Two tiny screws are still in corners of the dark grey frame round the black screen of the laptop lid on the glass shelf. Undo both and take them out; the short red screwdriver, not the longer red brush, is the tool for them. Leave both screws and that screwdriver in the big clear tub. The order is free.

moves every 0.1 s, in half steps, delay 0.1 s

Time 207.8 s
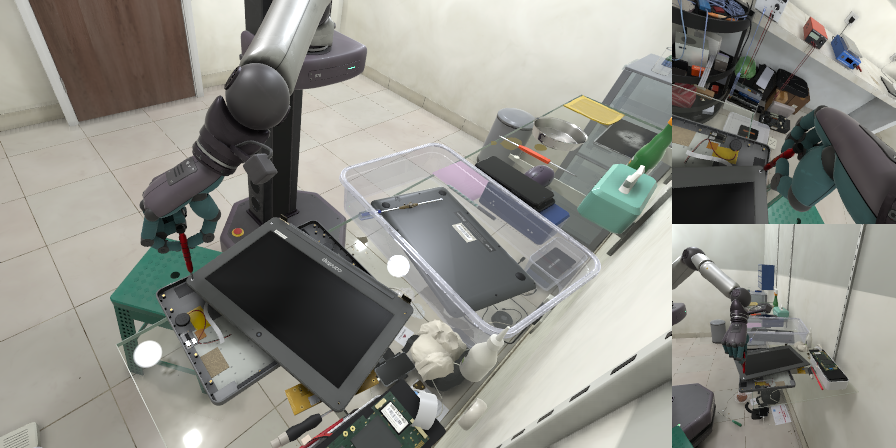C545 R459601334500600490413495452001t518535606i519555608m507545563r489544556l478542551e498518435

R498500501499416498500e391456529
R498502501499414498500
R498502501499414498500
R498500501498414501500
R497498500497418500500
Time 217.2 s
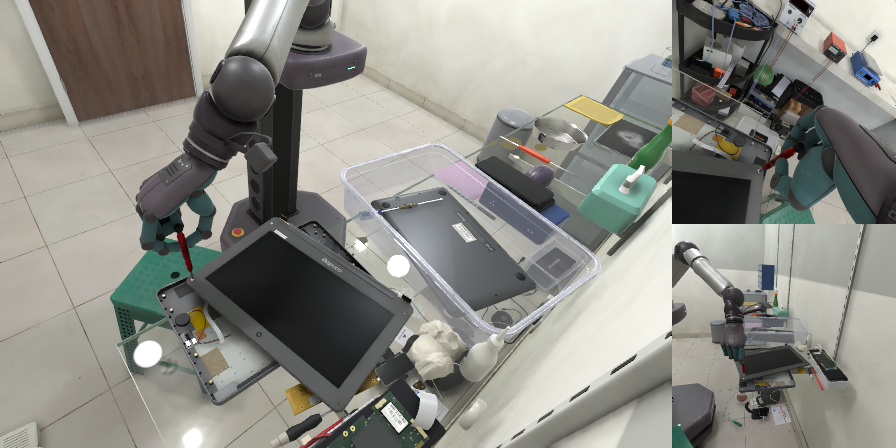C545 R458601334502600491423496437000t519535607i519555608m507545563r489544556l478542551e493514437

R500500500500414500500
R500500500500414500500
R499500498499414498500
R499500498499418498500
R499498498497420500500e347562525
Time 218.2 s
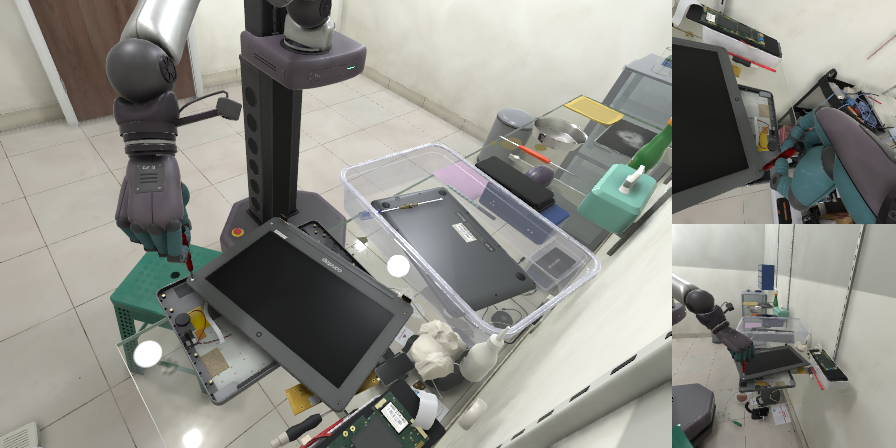C545 R459601333508600498522496402000t518535607i519555608m507545563r489544556l478542551e445524445

R500498503499448498500
R500500503499452498500
R500500503499458498500
R501500502500470500500
hold
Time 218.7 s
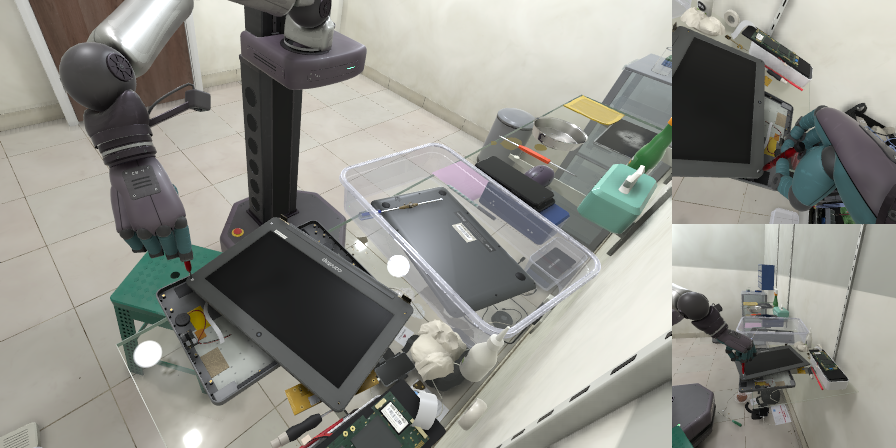C545 R459601333510600500553495415000t517535607i519555608m507545563r489544556l478542551e441537442

R502496503
R501494504
R500492503
R500490503500504500500
R500490503500526500500
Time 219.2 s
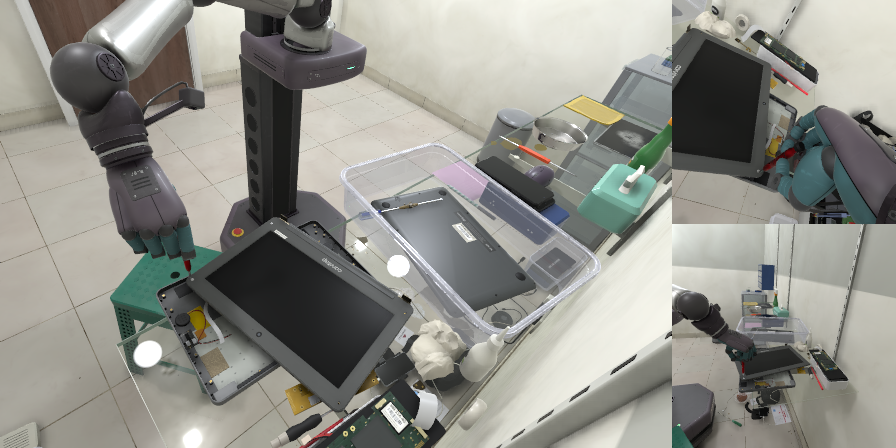C545 R459600333509600501557496418000t517535607i519555608m507545563r489544556l478542551e442539440

R499494506498552501500
R501496507498580501500
R499498508498596501500
R499500508498606501500
R498500507498610501500
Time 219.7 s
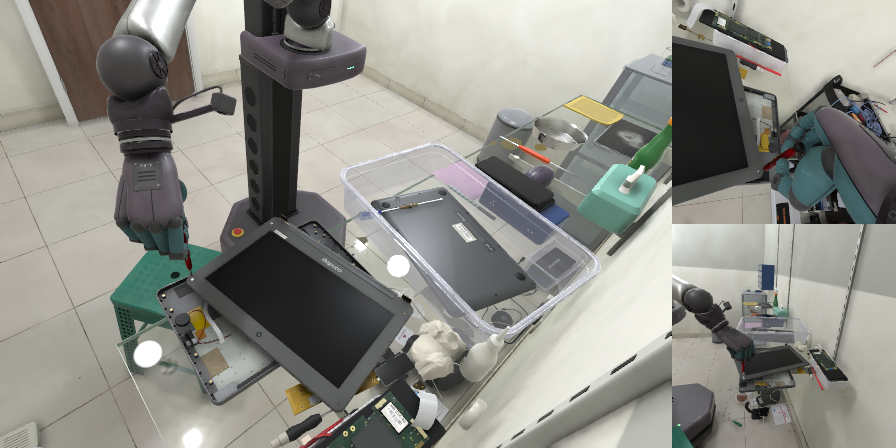C545 R459600333508600498517497402000t517535607i519555608m507545563r489544556l478542551e443525445

R498496507498614501500
R496492505498614501500e698452465
R495488504498616501500e689488463
R497488502498622501500e671526459
R500488503498632504500e644564451
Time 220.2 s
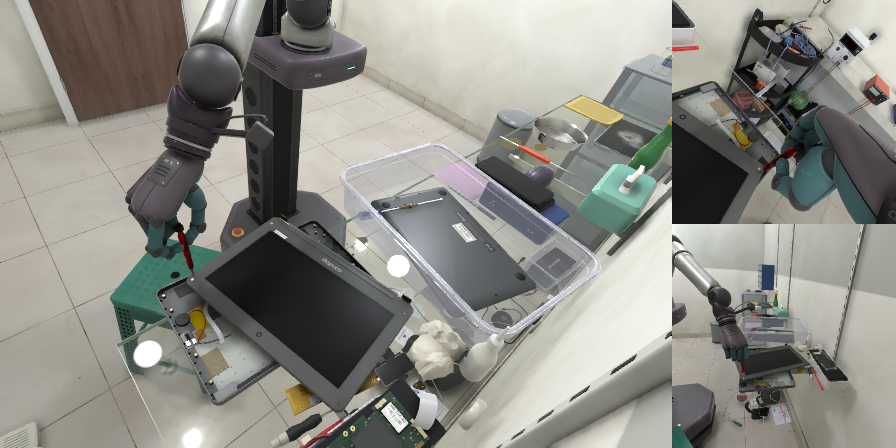C545 R458601334505600494443498418000t517535607i519555608m507545563r489544556l478542551e477510441

R505492504498634504500
R507494502501628504500
R508496504500608503500t502505498
R508500507501582502500
R509500508501562502500
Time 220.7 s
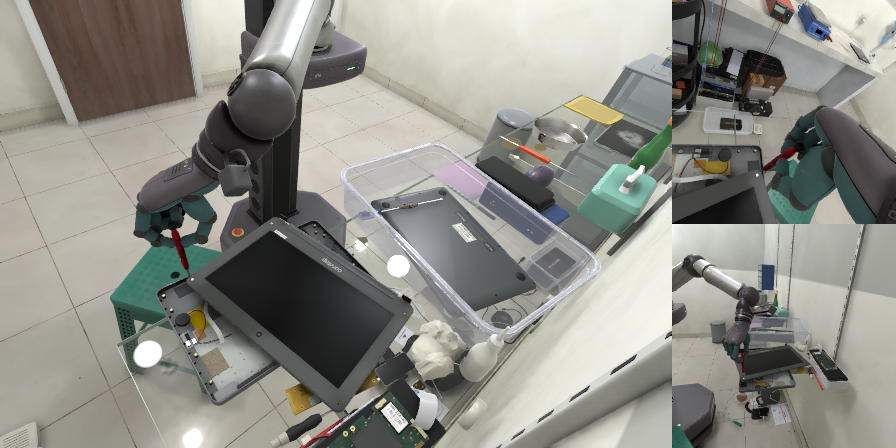C545 R457599334497600492401496489000t518535607i519555608m507545563r489544556l478542551e496526431

R505500506503550500500
R505502506502534499500
hold
R503502508
R502500506500502500500
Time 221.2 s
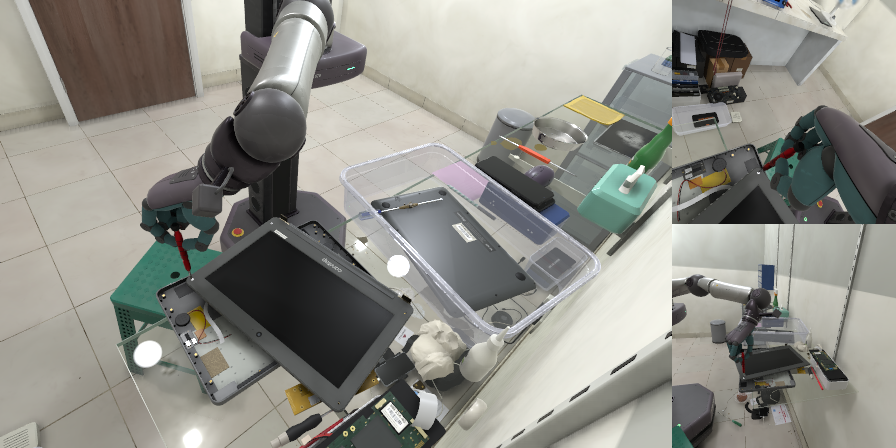C545 R458600334495600493402496517000t518535607i519555608m507545563r489544556l478542551e492547425

hold
hold
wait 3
R501500504
hold
R501502504
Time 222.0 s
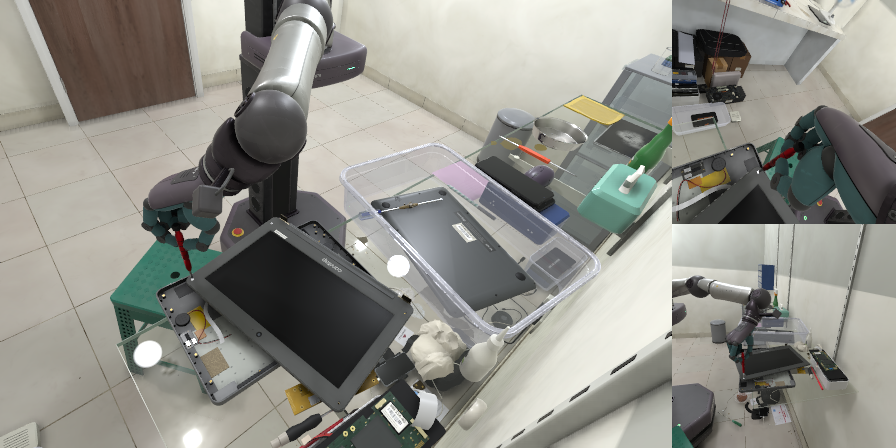C545 R458600334495600494402496517000t518535607i519555608m507545563r489544556l478542551e492548425

hold
R500502503
hold
hold
hold
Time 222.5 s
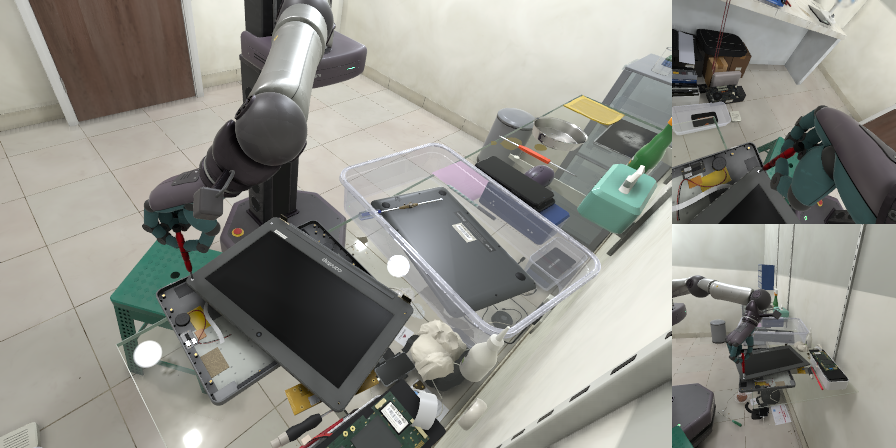C545 R458601334495600494402496517000t518535607i519555608m507545563r489544556l478542551e492548425

hold
hold
R500498503500486500500
R500498503500472500500
R500498503500460500500
R499498506500456500500
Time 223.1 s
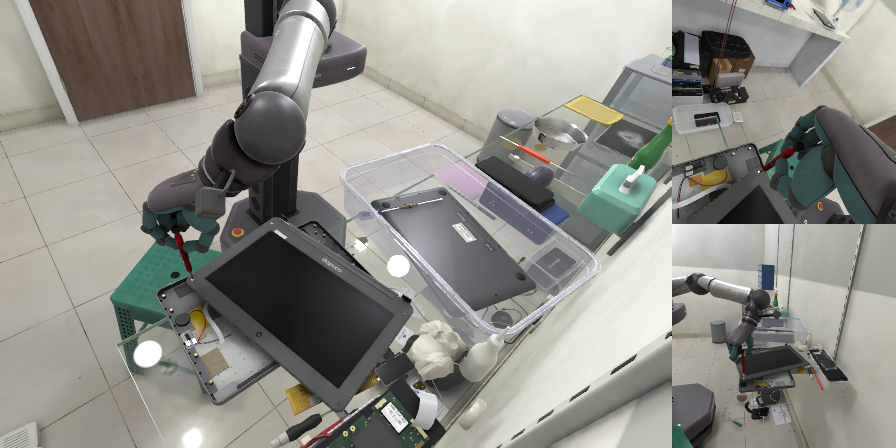C545 R458601334495600493401496512000t519535607i519555608m507545563r489544556l478542551e494543426

R500498503500454500500
R500498503500454500500
R501498502500454500500
R500498503498454501500
R500498503498452501500
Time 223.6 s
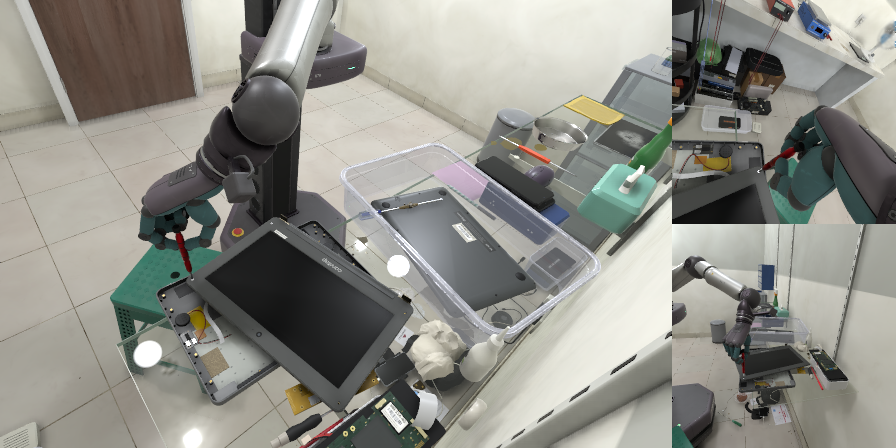C545 R458601334498600493402496480000t519535607i519555608m507545563r489544556l478542551e497526431

R500498503498452501500
R498498501500452500500
R500498500500454500500
R500498500499454498500
R501500502499454498500
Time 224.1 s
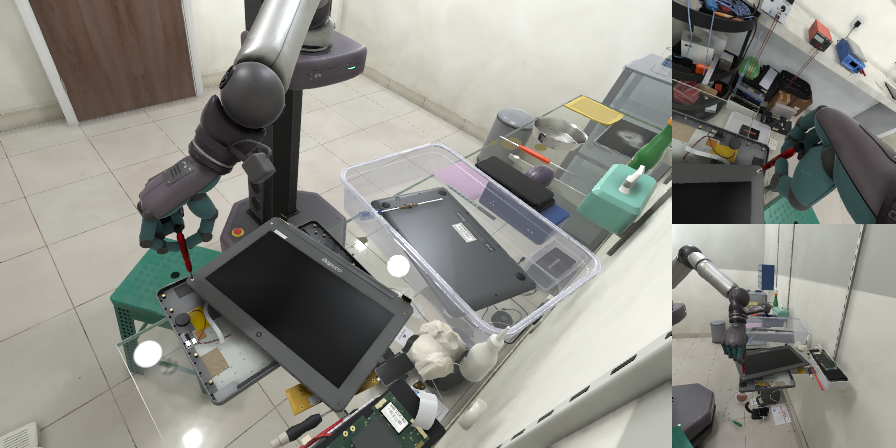C545 R458601334500600492414496449000t519535607i519555608m507545563r489544556l478542551e495517436

R498500501499454498500
R498498501500454500500
R498498501500454500500
R500498500498454501500
R500498500498454501500
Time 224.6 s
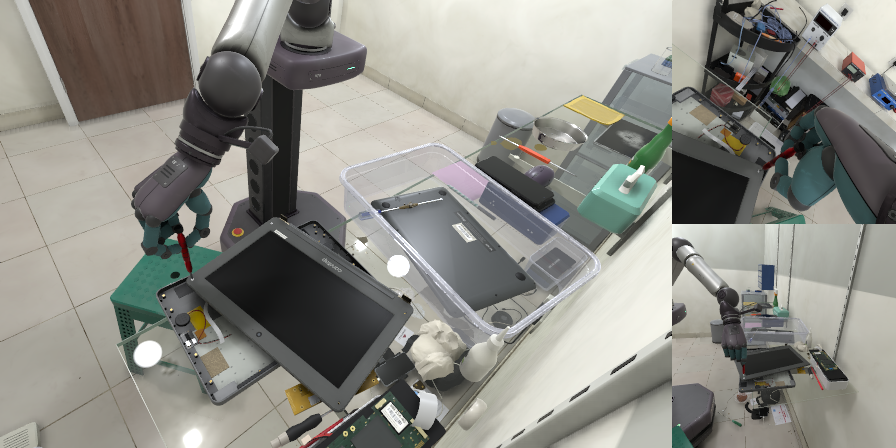C545 R458601334503600493434496425000t519535607i519555608m507545563r489544556l478542551e486512439

R501498502499452498500
R501498502499452498500
R500498503499454498500
R501498502500454500500
R500498500500454500500
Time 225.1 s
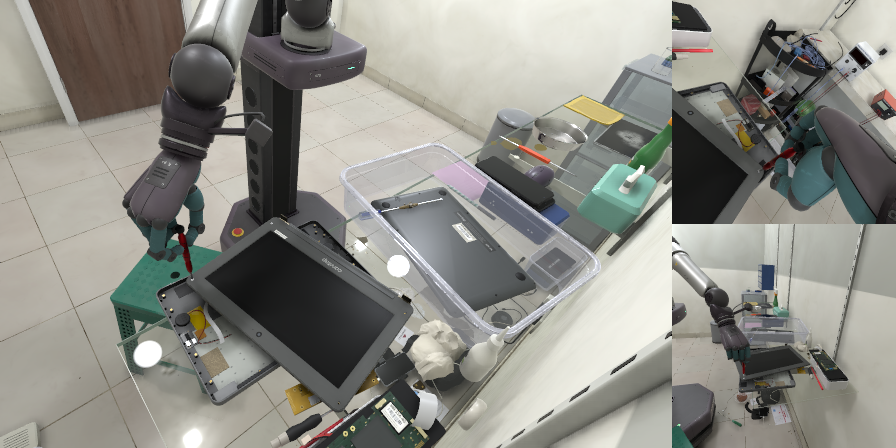C545 R458601333505600494462496408000t519535607i519555608m507545563r489544556l478542551e472510442

R500498500500452500500
R498498501499452498500
R500498503499454498500t499505498e410544514
R500498503497454500500
R500498503497454500500
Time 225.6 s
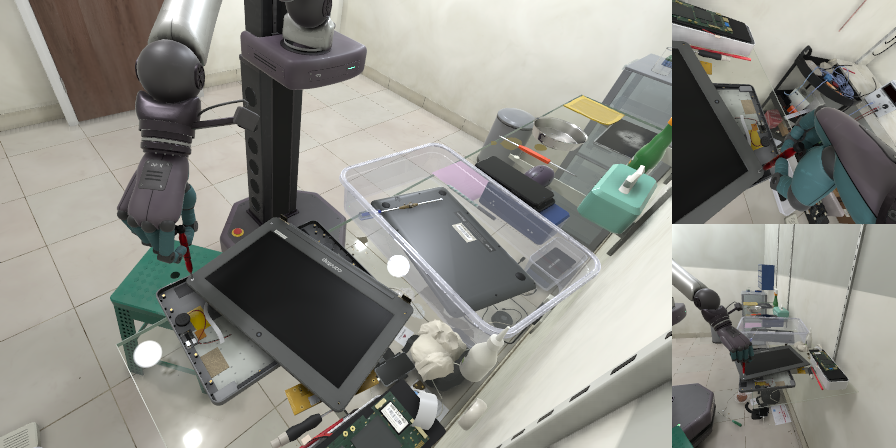C545 R459601333507600496494496400000t519535607i519555608m507545563r489544556l478542551e454516444

R500498500500454500500
R500498500500454500500
R500498500500452500500
R501498502499452498500
R500498503499452498500
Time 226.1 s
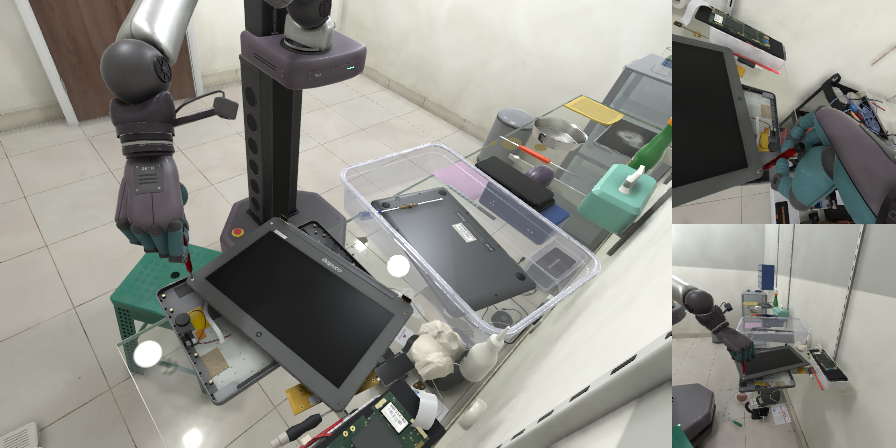C545 R459601333508600498526496403000t518535607i519555608m507545563r489544556l478542551e443527445

R501498502499454498500
R502498503500456500500
R502498503500466500500
hold
hold
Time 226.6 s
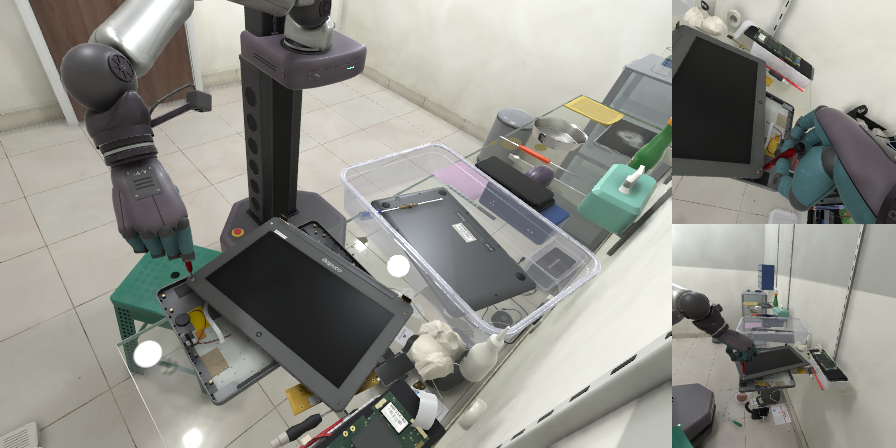C545 R459601333509600500554496416000t518535607i519555608m507545563r489544556l478542551e441538441

hold
hold
R500496503
R500494503
R500492503
R500490503500506500500
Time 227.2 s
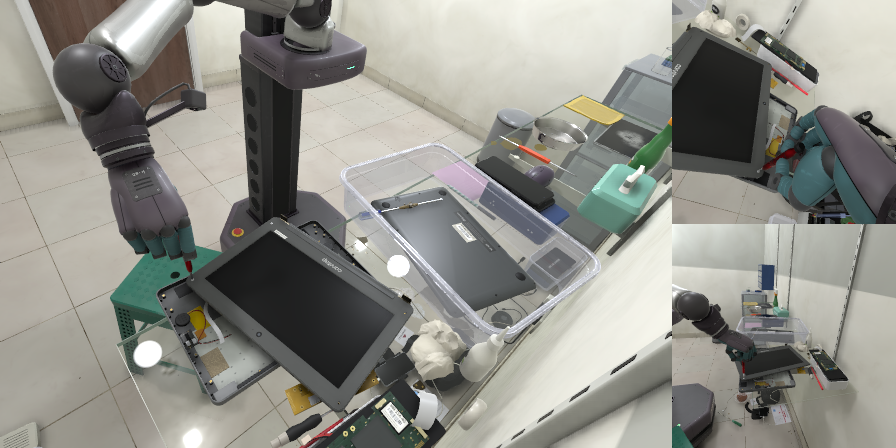C545 R459601333509600501557496418000t518535607i519555608m507545563r489544556l478542551e441539441

R499490506500532500500
R499492508500564500500
R499496508500590500500
R497498510498602501500
R499500508498604501500
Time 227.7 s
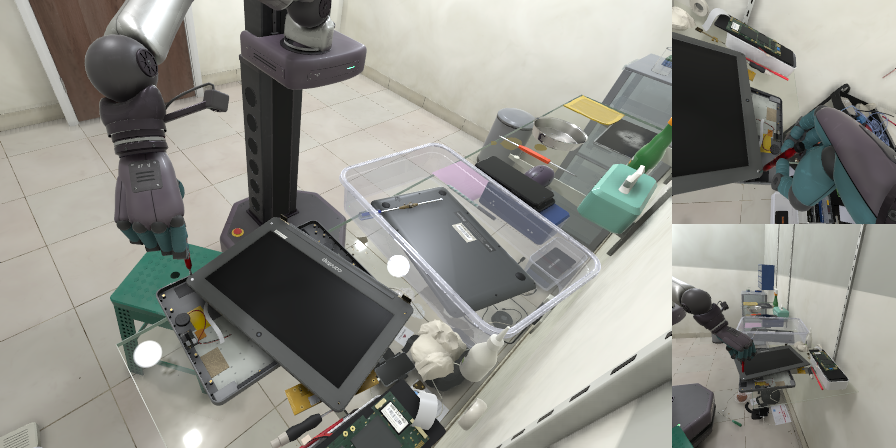C545 R459600333508600499526497404000t517535607i519555608m507545563r489544556l478542551e442529445

R498498507498604501500
R496494505500606500500t502505498e674428474
R495492504498606501500
R497490502498608501500
R500490503497606502500
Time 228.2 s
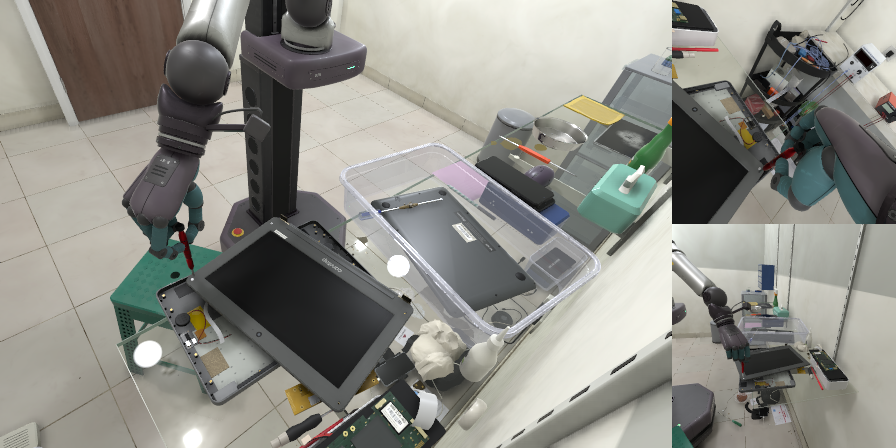C545 R458601334506600495456498410000t518535607i519555608m507545563r489544556l478542551e469510442

R501490502498608504500
R502492503500606503500
R505494504500606503500
R505496504501604502500
R508498504501588502500
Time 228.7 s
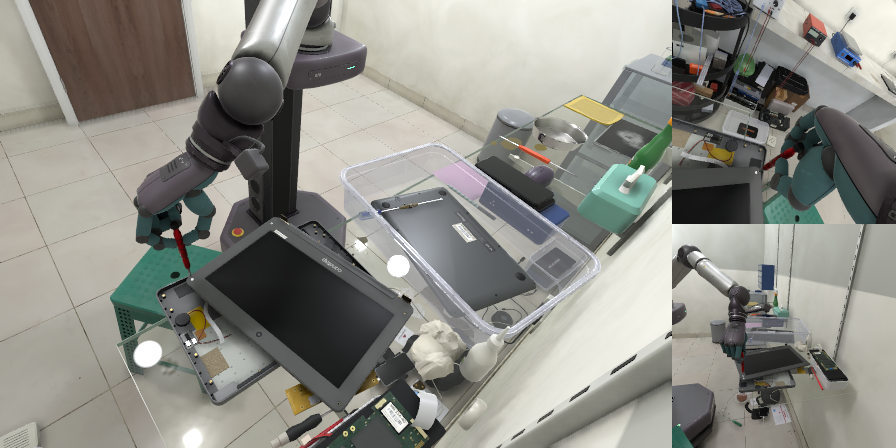C545 R457599334500600491407497464000t518535607i519555608m507545563r489544556l478542551e495517435

R506500505501570502500
R506502505501554502500
R504500505501548502500
R504500505502540499500
R502502506502526499500
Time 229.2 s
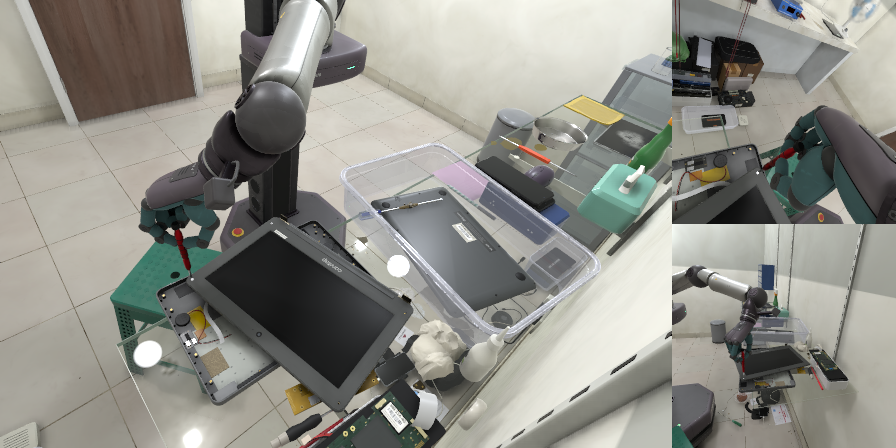C545 R458599334495600493401496509000t518535607i519555608m507545563r489544556l478542551e496537427

hold
R501500507500504500500
hold
R501500504
hold
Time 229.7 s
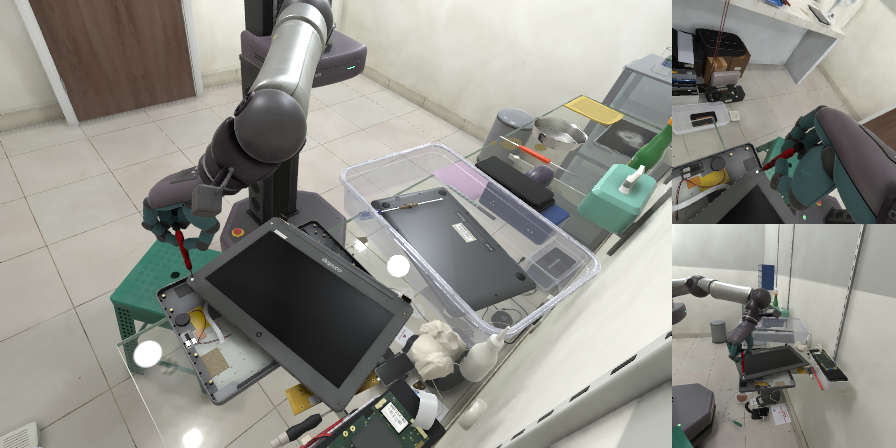C545 R458600335495600494402496518000t518535607i519555608m507545563r489544556l478542551e492548425

hold
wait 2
R500500503
hold
R500502503
hold
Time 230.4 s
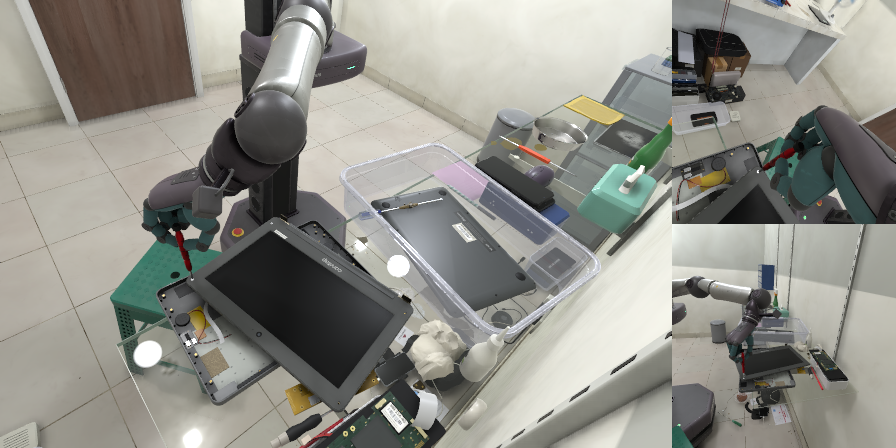C545 R458600334495600494402496517000t518535607i519555608m507545563r489544556l478542551e492549424

R501500504
hold
hold
hold
hold
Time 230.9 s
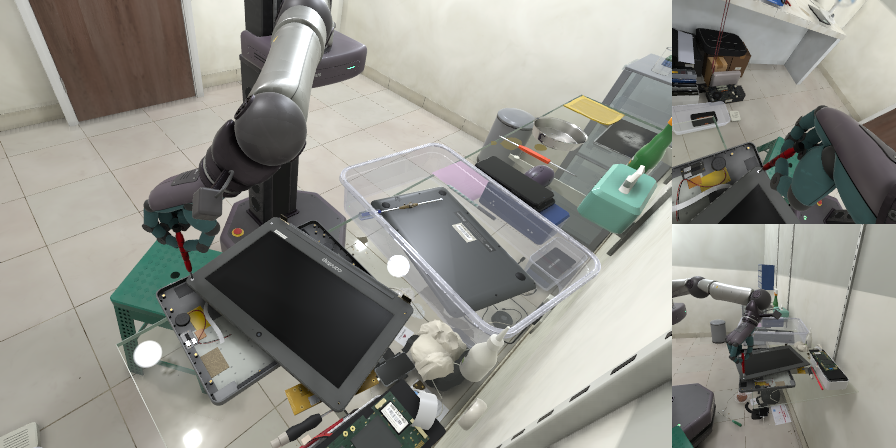C545 R458601334495600494402496517000t518535607i519555608m507545563r489544556l478542551e492549424

R498500501500486500500
R498500501500474500500
R500498503500462500500
R501498504500456500500
R501498504500454500500
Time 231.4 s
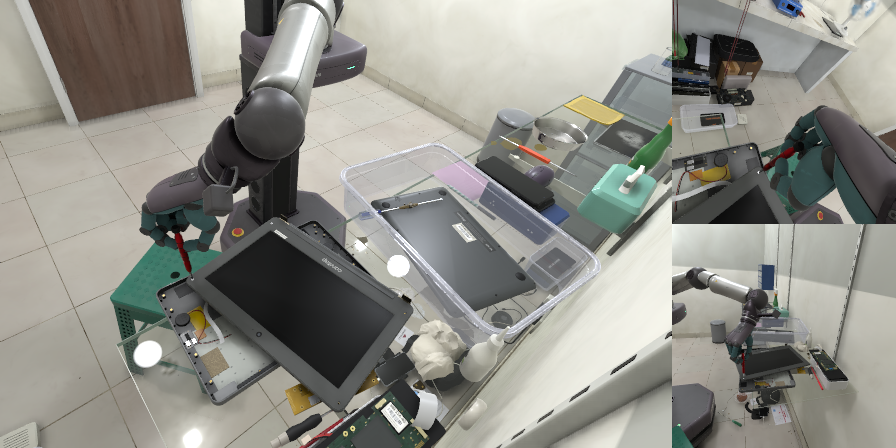C545 R458601334496600494400496504000t519535607i519555608m507545563r489544556l478542551e495539426

R500498503500454500500e506428528
R500498503499454498500
R500498503499454498500
R500498503498452501500
R501500502498452501500
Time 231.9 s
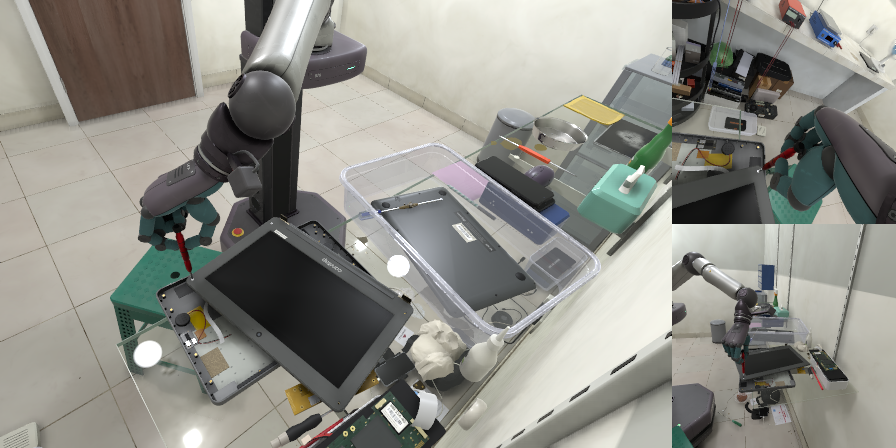C545 R458601334499600493404497472000t519535607i519555608m507545563r489544556l478542551e497524432

R501498502498452501500
R498498501500454500500t500505498
R498498501500454500500
R498498501500454500500
R500498500499454498500
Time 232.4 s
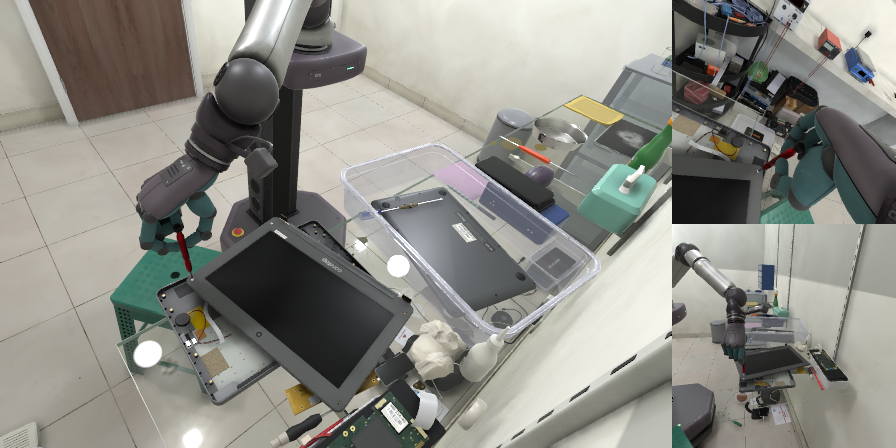C545 R458601334501600492419496442000t518535607i519555608m507545563r489544556l478542551e493516436

R498500501499454498500
R498500501499454498500
R500500503500454500500
R501500502500454500500
R500500500500452500500
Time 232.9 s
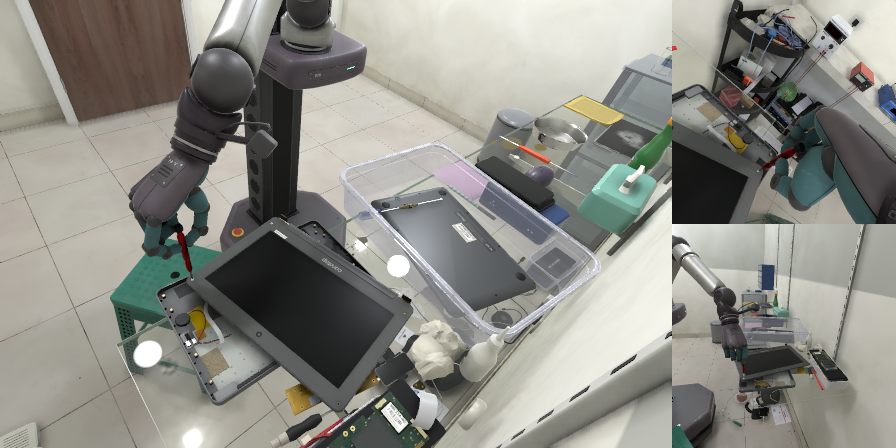C545 R458601334503600493441496419000t518535607i519555608m507545563r489544556l478542551e484511439

R500500500499452498500
R498500501499454498500
R501500502499454498500
R501500502500454500500
R500500500500454500500
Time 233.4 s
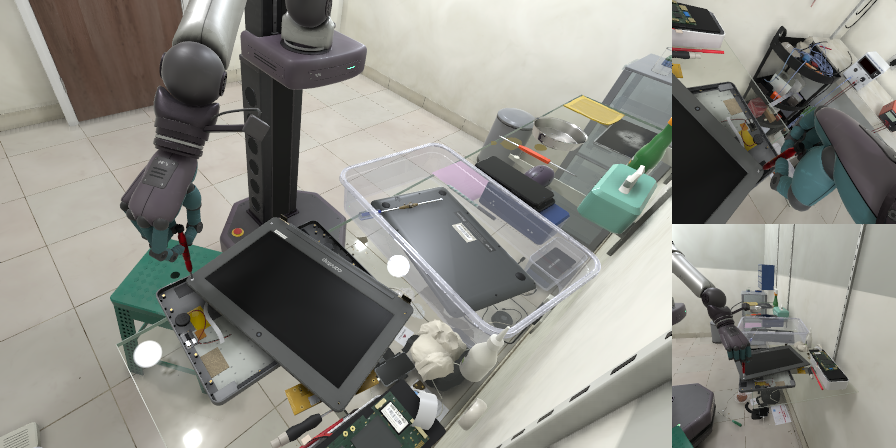C545 R458601333506600494471496405000t518535607i519555608m507545563r489544556l478542551e468511442

R498500501500454500500
R498500501499454498500
R500498503499452498500e414552513
R500498503499452498500
R500498503499452498500
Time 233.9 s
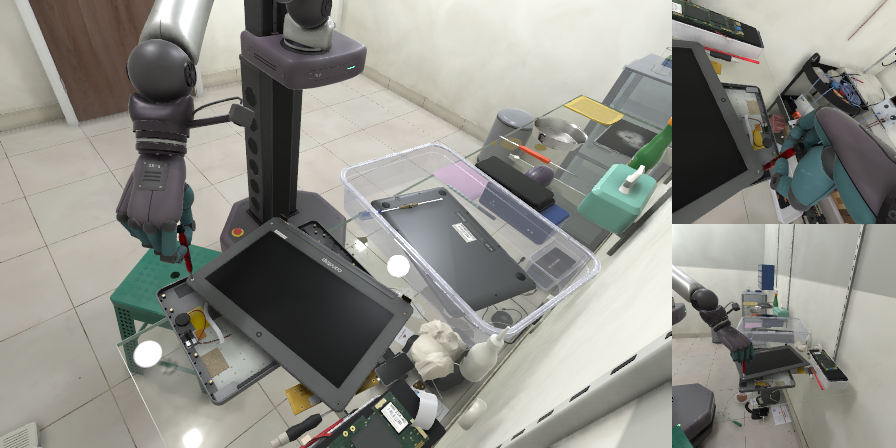C545 R459601333507600497503496400000t518535607i519555608m507545563r489544556l478542551e452517445

R498498501500454500500
R500498500500454500500
R501498502500454500500
R501498502499454498500
R500498503499454498500
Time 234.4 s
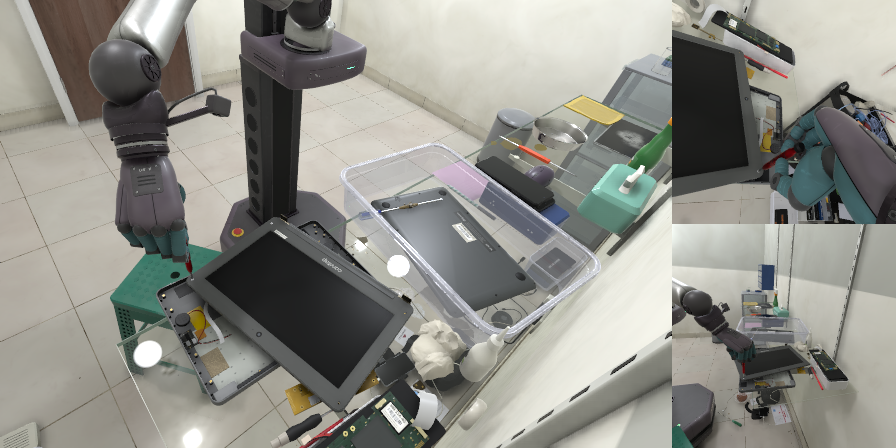C545 R459601333508600499535496406000t518535607i519555608m507545563r489544556l478542551e442529444

R501498502499454498500
R502498503500464500500
hold
hold
R500498503
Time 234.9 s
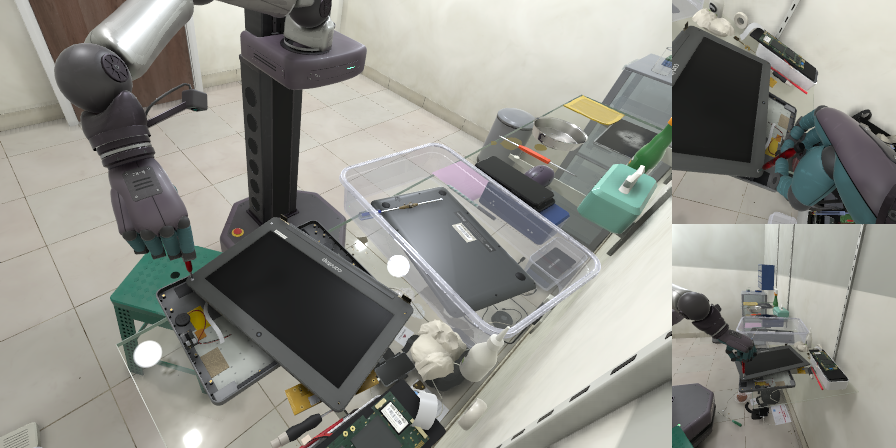C545 R459601333508600501557496418000t518535607i519555608m507545563r489544556l478542551e441539441

hold
hold
hold
R501496504
R501494504
R500492503
